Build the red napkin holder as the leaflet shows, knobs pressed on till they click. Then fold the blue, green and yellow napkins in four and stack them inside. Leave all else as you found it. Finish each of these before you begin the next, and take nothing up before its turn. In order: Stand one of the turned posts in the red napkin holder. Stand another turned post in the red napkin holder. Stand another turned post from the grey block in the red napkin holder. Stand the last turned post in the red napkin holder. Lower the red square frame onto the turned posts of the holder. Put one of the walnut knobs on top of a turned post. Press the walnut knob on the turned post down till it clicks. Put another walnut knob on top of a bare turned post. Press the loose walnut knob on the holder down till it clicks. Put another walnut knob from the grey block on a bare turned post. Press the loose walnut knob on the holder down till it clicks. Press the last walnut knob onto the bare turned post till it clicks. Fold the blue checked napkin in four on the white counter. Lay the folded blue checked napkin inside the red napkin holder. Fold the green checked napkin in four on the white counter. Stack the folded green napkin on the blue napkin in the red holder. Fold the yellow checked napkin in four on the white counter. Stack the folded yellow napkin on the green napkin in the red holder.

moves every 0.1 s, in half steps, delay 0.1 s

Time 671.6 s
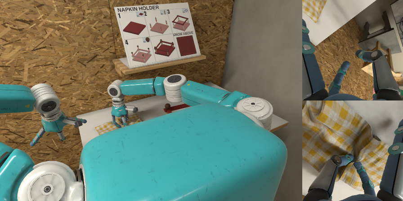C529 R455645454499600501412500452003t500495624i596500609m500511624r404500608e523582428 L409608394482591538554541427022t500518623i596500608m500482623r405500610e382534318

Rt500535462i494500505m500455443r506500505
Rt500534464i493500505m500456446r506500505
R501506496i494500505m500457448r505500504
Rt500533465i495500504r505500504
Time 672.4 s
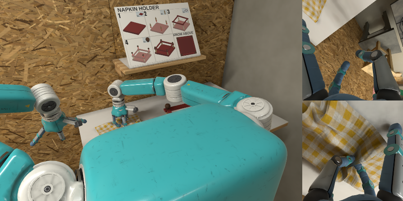C529 R455645454499600501412500452000t500497622i584500618m500509621r416500618e523581428 L409608395482591538554541427022t500518623i596500608m500482623r405500610e382534318

Ri496500502r504500502
Ri497500502r505500503
R500508497i497500502r505500503
Ri497500501
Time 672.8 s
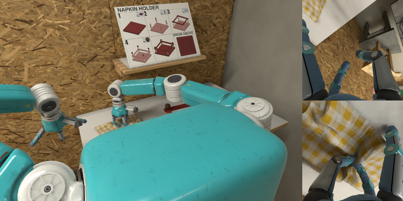C529 R455645454499600501412500452000t500497622i581500620m500509621r420500620e523581428 L409608395482591538554541427022t500518623i596500608m500482623r405500610e382534318

R501506496i499500500r502500501
hold
Ri498500501
hold
hold
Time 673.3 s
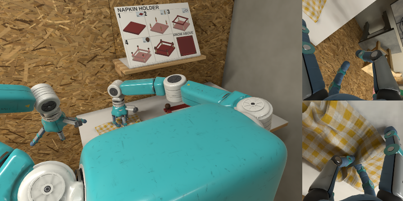C529 R455645454499600501412500452000t500497622i578500621m500509621r423500622e523582428 L409608395482591538554541427022t500518623i596500608m500482623r405500610e382534318

R501504496i498500501
R501500493500500500500
R502492491503500500500
R504484490504500501500
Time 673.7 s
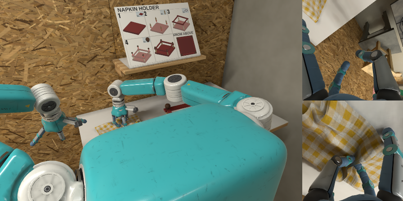C529 R455645454499600501412500452000t500496622i576500622m500509621r423500621e523581428 L409609395482591538554541427022t500518623i596500608m500482623r405500610e382534318

R505476488503500503500i499500500
R505470486503500503500
R506464484504500501500
R508460480
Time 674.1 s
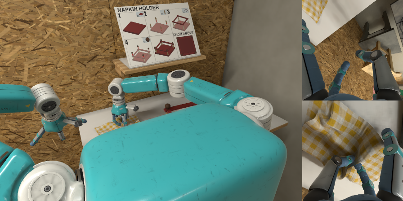C529 R456640452498600504412500452000t500496622i575500622m500509621r423500621e527578431 L409608395482591538554541427022t500518623i596500608m500482623r405500610e382534318

R508456480501500501500
R508454480501500501500
R510454480
R510452480
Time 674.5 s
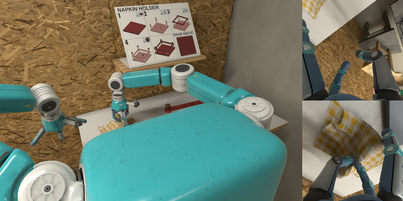C529 R458631448497600506412500452000t500496622i575500622m500509621r423500621e530572433 L409608395482591538554541427022t500518623i596500608m500482623r405500610e382534318

R510448480499500499500e510466501
R512446481496502499500e506464500
R512446481496502499500
R512446481497502497500
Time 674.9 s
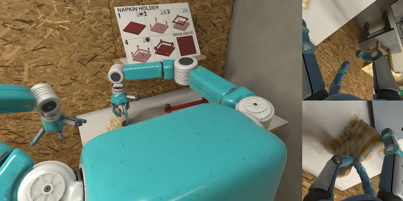C529 R460619443498600504412500453000t500496622i575500622m500509621r423500621e534564433 L409609395482591538554541427022t500518623i596500608m500482623r405500610e382534318

R512444481497502497500
R512444484496502499500
R514444485496502499500
R514444485497502497500
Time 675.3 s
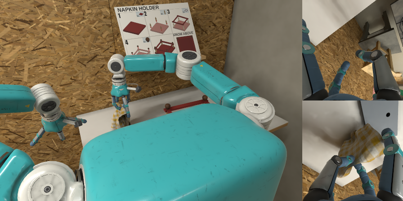C529 R463607440499600501411500454000t500496622i575500622m500509621r423500621e535558433 L409608395482591538554541427022t500518623i596500608m500482623r405500610e382534317

R514448485499504499500
R514450488499504499500
R511462491
R507476493499502499500
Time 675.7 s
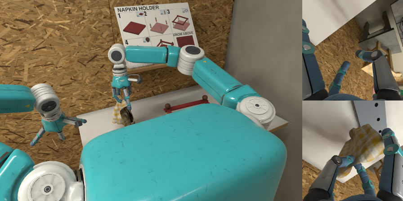C529 R465597437500600500410500456000t500496622i575500622m500509621r423500621e537553432 L409608395482591538554541427022t500518623i596500608m500482623r405500610e382534318

R504488496
R501494499
hold
hold
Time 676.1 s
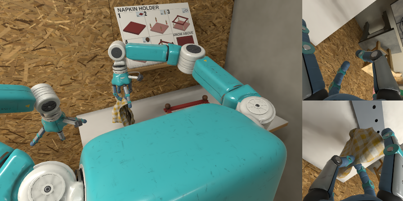C529 R466596437501600500410500457000t500496622i575500622m500509621r423500621e537553432 L409609395482591538554541427022t500518623i596500608m500482623r405500610e382534318

hold
hold
hold
hold
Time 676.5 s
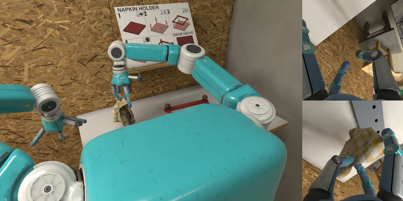C529 R466596437501600500410500457000t500496622i575500622m500509621r423500621e537553432 L409609395482591538554541427022t500518623i596500608m500482623r405500610e382534318

hold
hold
hold
hold
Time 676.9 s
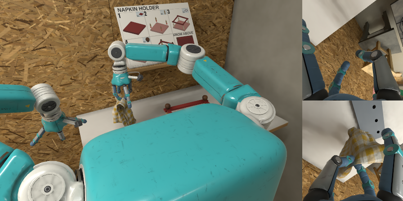C529 R466596437501600500410500457000t500496622i575500622m500509621r423500621e537553432 L409609395482591538554541427022t500518623i596500608m500482623r405500610e382534318

hold
hold
hold
hold
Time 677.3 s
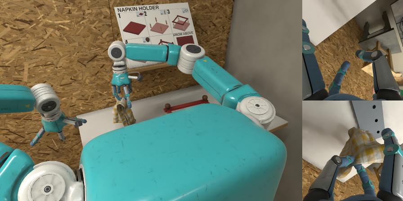C529 R466596437501600500410500457000t500496622i575500622m500509621r423500621e537553432 L409609395482591538554541427022t500518623i596500608m500482623r405500610e382534318

hold
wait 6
Ri496500501r506500502
hold
hold
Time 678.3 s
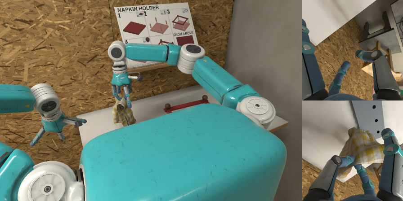C529 R466596437501600500410500457000t500496622i575500622m500509621r424500622e537553432 L409609395482591538554541427022t500518623i596500608m500482623r405500610e382534318

hold
hold
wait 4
R510492495
R518486492501500501500
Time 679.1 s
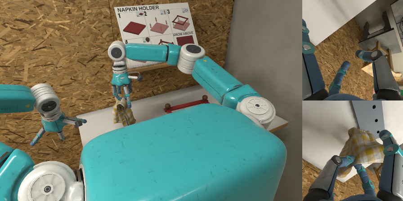C529 R466596437501600500410500457000t500496622i571500623m500509621r428500623e537553432 L409609395482591538554541427022t500518623i596500608m500482623r405500610e382534318

R531478487503500503500e536478508
R545470481503500503500
R556462478504502501500
R563458473504502501500
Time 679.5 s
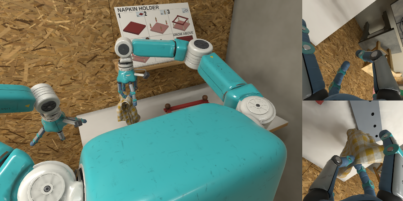C529 R473591434499600502410500457000t500496622i571500623m500509621r428500623e544549434 L409608395482591538554541427022t500518623i596500608m500482623r405500610e382534318

R565456473506502503500
R568458476
R571464479504502501500
R573472483
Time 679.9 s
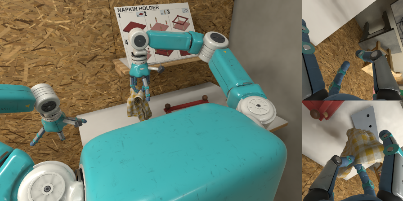C529 R488582429497600505409500458000t500496622i571500623m500509621r428500623e558543436 L409609395482591538554541427022t500518623i596500608m500482623r405500610e382534318

R577478484500502500500
R577482487e575490496
R580486490500502500500
R579486491500504500500
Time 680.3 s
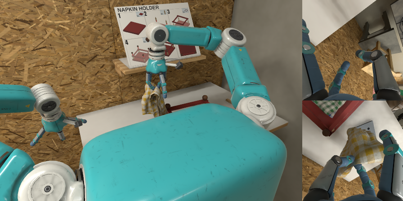C529 R506578426496600507408499460000t500496622i571500623m500509621r428500623e578540435 L409609395482591538554541427022t500518623i596500608m500482623r405500610e382534318

R579488497
R579492502499502499500
R577494511
R576494518499502499500
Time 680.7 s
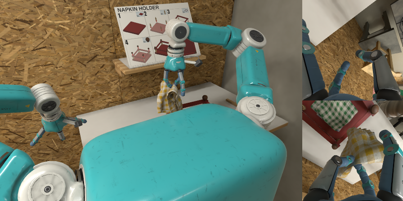C529 R522577426496600506408499461000t500496622i571500623m500509621r428500623e591541433 L409609395482591538554541427022t500518623i596500608m500482623r405500610e382534317

R575496525
R575498528e572514472
R575498528499500499500e569512466
R575498528499502499500
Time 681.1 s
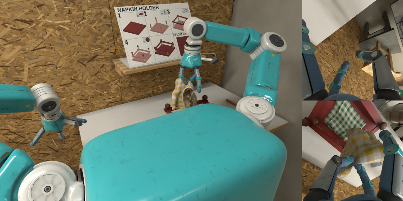C529 R540576433497600505407499462000t500496622i571500623m500509621r428500623e611545426 L409609395482591538554541427022t500518623i596500608m500482623r405500610e382534317

R575498528499502499500
R573498530
R573498530500500497500
R573500530498500496500
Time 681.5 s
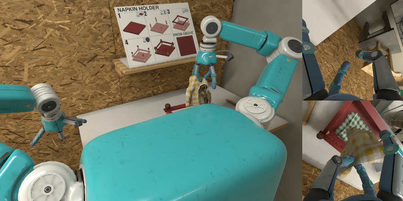C529 R554577439498600505407499463000t500496622i571500623m500509621r428500623e620548420 L409608395482591538554541427022t500518623i596500608m500482623r405500610e382534317

R573500530498500496500
R575502531500500494500
R573502530500500494500
R572502528498500496500
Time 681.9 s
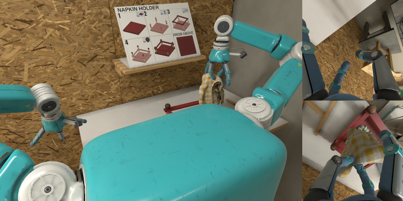C529 R573578446502600503407503463000t500496622i571500623m500509621r428500623e630551411 L409608395482591538554541427022t500518623i596500608m500482623r405500610e382534317

R568508527500500494500
R560514526500502494500
R549524521501502496500
R539534514503500494500
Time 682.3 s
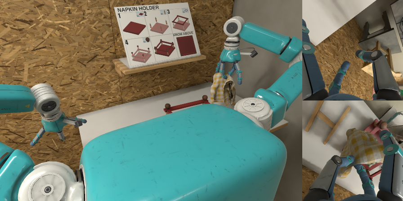C529 R586581452505600503407505464000t500496622i571500623m500509621r428500623e635553405 L409609395482591538554541427022t500518623i596500608m500482623r405500610e382534317

R529540507504498493500
R519544506504500493500
R510544504504500493500
R506542500504500493500
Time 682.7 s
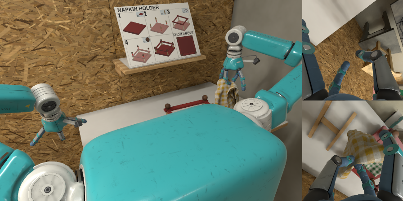C529 R591591453510599505408512463000t500496622i571500623m500509621r428500623e637554402 L409609395482591538554541427022t500518623i596500608m500482623r405500610e382534317

R503538497504500493500
R500532497503500494500
R499520499503500497500
R499512499
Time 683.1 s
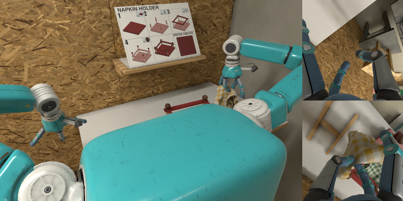C529 R591598453515599507408516463000t500496622i571500623m500509621r428500623e637554402 L409608395482591538554541427022t500518623i596500608m500482623r405500610e382534317

hold
hold
hold
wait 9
R496500496501500496500
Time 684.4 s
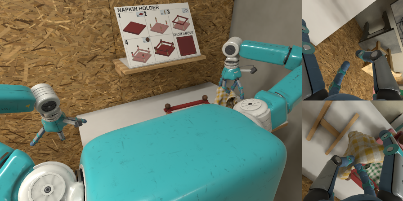C529 R591599453515599508408516463000t500496622i571500623m500509621r428500623e638555402 L409609395482591538554541427022t500518623i596500608m500482623r405500610e382534317

R490502493503500494500
R480506490504500493500
R473508488504502490500
R468510484505502488500
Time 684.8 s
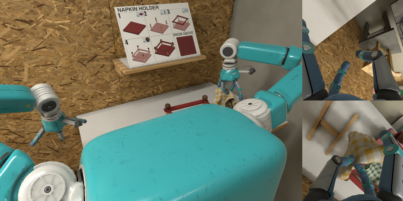C529 R589600452518598509409521464000t500496622i571500623m500509621r428500623e637555404 L409608395482591538554541427022t500518623i596500608m500482623r405500610e382534317

R467512483507500487500
R465512482507500487500e476498535
R465512484507500487500
R465512484507500487500
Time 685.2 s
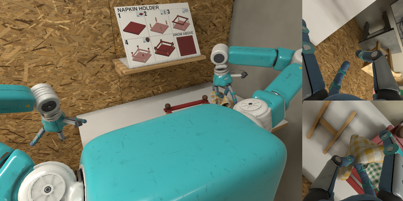C529 R581603449529595514412532466000t500496622i571500623m500509621r428500623e631555413 L409608395482591538554541427022t500518623i596500608m500482623r405500610e382534318

R465512484505500486500
R465512484505500486500
R465512484507500487500
R467510483505500488500
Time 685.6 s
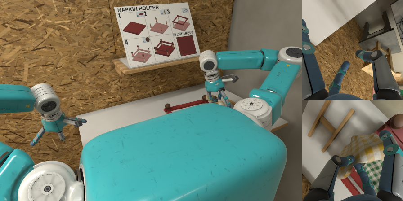C529 R573607446539590518416543468000t500496622i571500623m500509621r428500623e622557423 L409609395482591538554541427022t500518623i596500608m500482623r405500610e382534318

R467510483505500488500e452498537
R464510483505500488500e446488535
R463510485505500488500e445486533
R465510484505500488500e443484529
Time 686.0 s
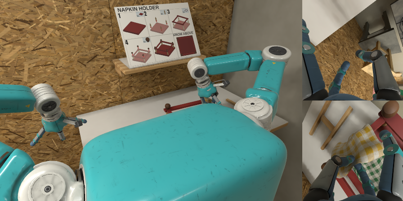C529 R565609442546586522420551469000t500496622i571500623m500509621r428500623e611555430 L409609395482591538554541427022t500518623i596500608m500482623r405500610e382534318

R467510486505500491500e443480524
R465512484e450482519
R465512484e457484514
R470512486497500503500e462484509
